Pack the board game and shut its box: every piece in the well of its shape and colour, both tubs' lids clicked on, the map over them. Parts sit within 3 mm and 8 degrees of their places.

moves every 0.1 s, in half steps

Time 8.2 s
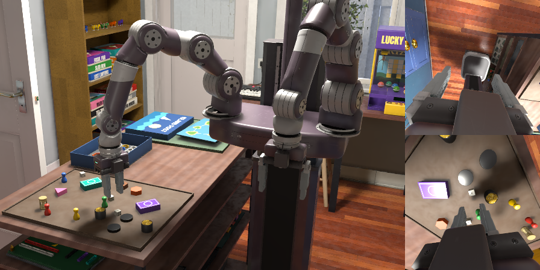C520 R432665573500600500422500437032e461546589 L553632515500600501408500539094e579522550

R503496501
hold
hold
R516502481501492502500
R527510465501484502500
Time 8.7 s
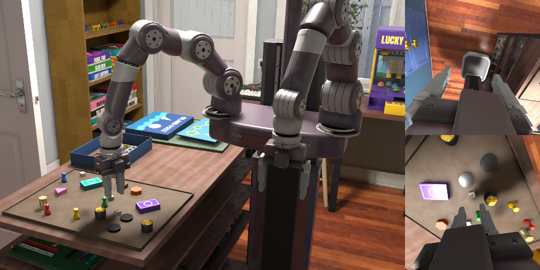C520 R434665570500600500425500434032e461546588 L553632515500600501408500539094e579522550

R524524473501486502500
R511534489
R504542500
R501542502
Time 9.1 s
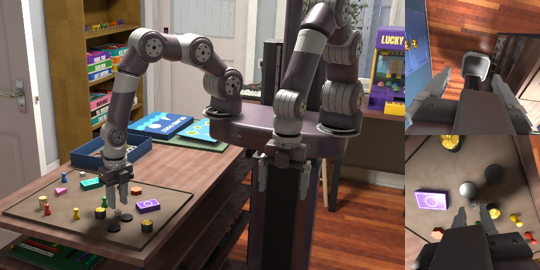C520 R436673568499600501428500431032e461551583 L553632515500600501408500539094e579522550

R501534502
R503524501
R503512501
R503506503
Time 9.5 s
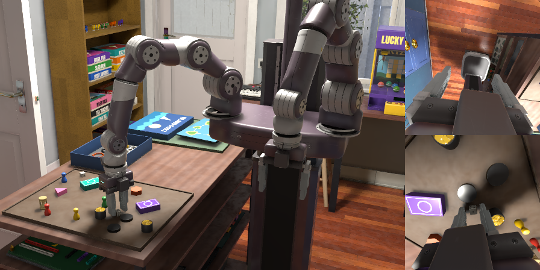C520 R436678568499600500428500431032e459556582 L553632515500600501408500539094e579522550

hold
R503500501
R502498499500500500468
hold
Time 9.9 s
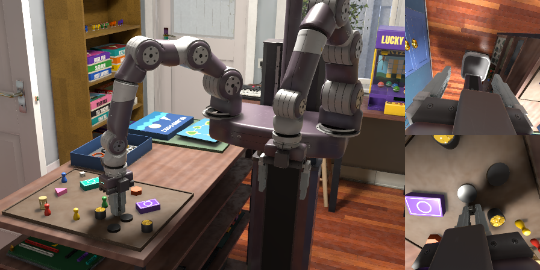C520 R436678568499600500428500431015e459557582 L553632515500600501408500539094e579522550

hold
hold
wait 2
R503474501
R501446504498502501500
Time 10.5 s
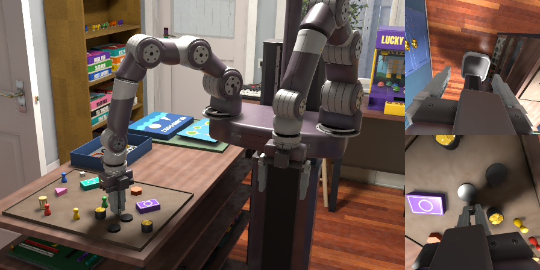C520 R436675568499600500428500431015e460555582 L553632515500600501408500539094e579522550

R501420514498504501500
R499408530500508500500
R496420560502516499500
R490444588501524497500
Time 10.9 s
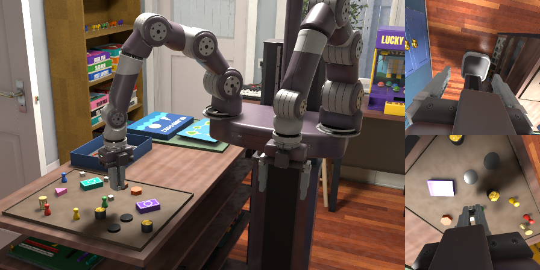C520 R435659576499600500422499437015e464541590 L553632515500600501408500539094e579522550

R488470606501528497500
R487486613502530499500
R488496615503530501500
R490500614502530499500
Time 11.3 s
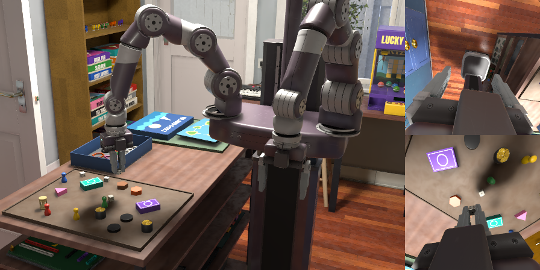C520 R432656599500600499411499455015e462536605 L553632515500600501408500539094e579522550

R487500613500530500500
R488500615501530502500
R488500615503530501500
R488500615502530499500
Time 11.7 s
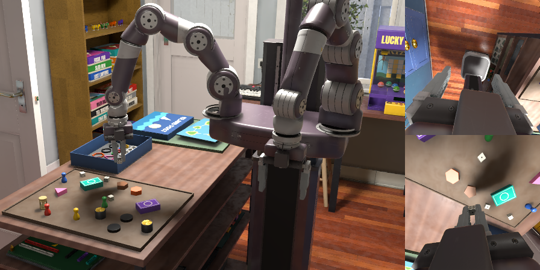C520 R429657622500600499403500475015e460537620 L553632515500600501408500539094e579522550

R488500615502530499500
R488500615503532501500
R488500615503532501500
R488500615502530499500
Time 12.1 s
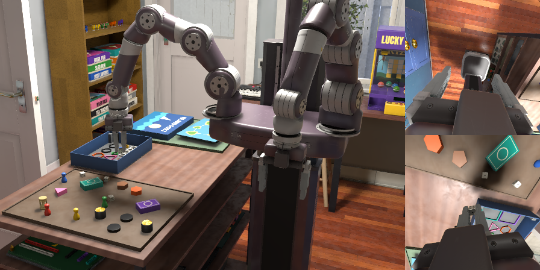C520 R426657646500600499400500497015e459539635 L553632515500600501408500539094e579522550

R488500615502530499500
R486502615503530501500
R487504613503530501500
R487506613500530500500
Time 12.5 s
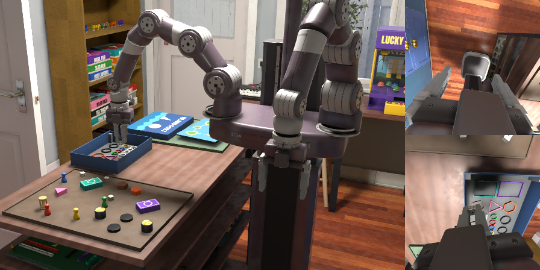C520 R423657669500600499402500518015e460543649 L553632515500600501408500539094e579522550

R487512613500530500500
R487522608503530501500
R492534583503522501500
R497538551503514501500
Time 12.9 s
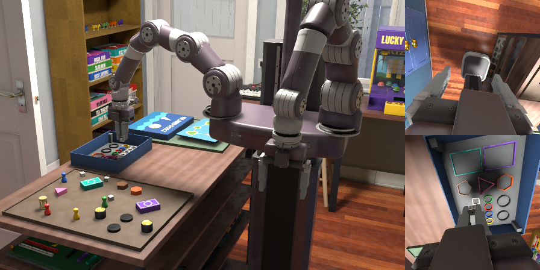C520 R420663688500600499406500535015e459553661 L553632515500600501408500539094e579522550

R499526524
hold
hold
hold
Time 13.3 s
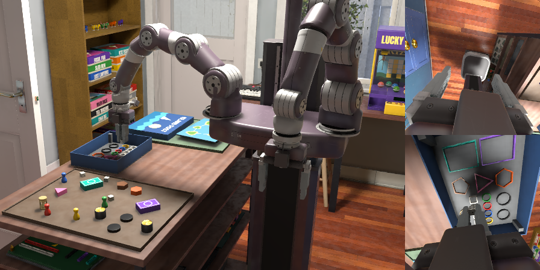C520 R420665690499600500407499536015e459556663 L553632515500600501408500539094e579522550

R501516502
R498534505503500501500
R500544504
R501544502
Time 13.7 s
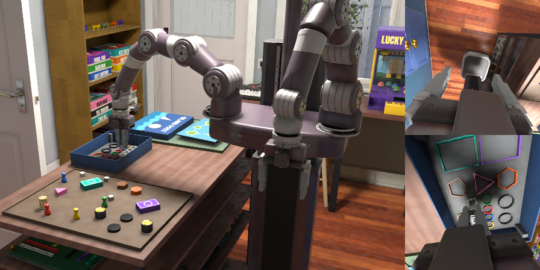C520 R420672691499600501407499536015e457561664 L553632515500600501408500539094e579522550

R502536499
R502524499
R502514499
R502510499
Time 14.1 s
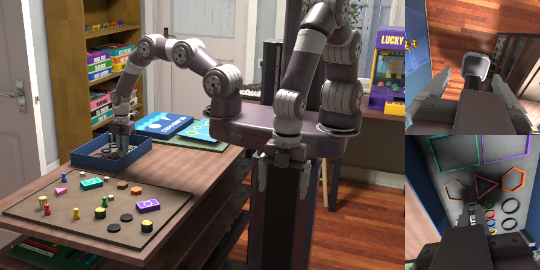C520 R420678691499600501407499536015e456566664 L553632515500600501408500539094e579522550

R502508499
R502506499500500500510
R502504499500500500509
hold
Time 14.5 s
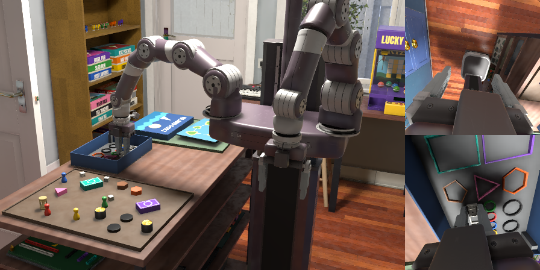C520 R420679691499600501407499536024e456568665 L553632515500600501408500539094e579522550

hold
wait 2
R502476499
R502450499
R497422493500502500500
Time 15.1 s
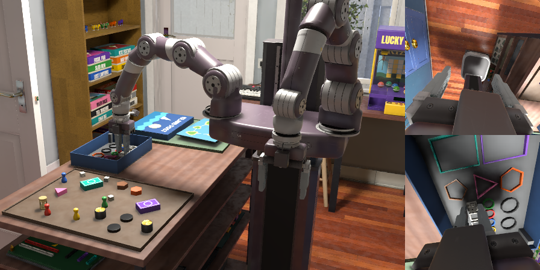C520 R420675691499600501407499536024e457564664 L553632515500600500408500539094e579522550

R491412478500506500508
R476426451500512500500
R461454425499518498500
R453478409499522498500
